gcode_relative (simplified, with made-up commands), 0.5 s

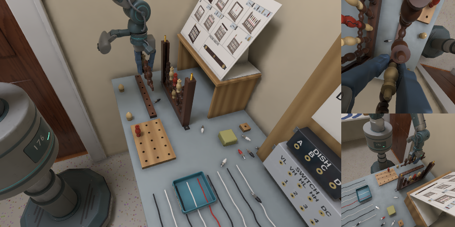R 522 291 184, -1 -1 -100, -96 -27 1, 23. Camera 591 -421 690, 6 67 -74, 100 -6 4

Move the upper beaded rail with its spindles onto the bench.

G91 G1 X-47.1 Y9.1 Z-72.1 A0.0 B0.0 C0.0 S0.4
